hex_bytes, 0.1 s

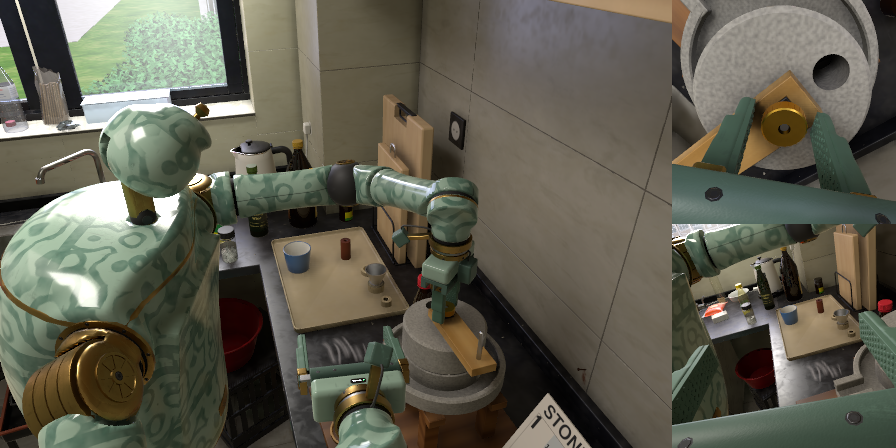R -2 499 548, -13 7 99, 99 1 13, 110. L 176 593 732, 2 100 2, 58 -2 82, 44. Base. Camera 863, -2 49 87, 100 3 0

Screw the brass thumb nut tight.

8008008008008008000008057F97FD800800800F61800800800
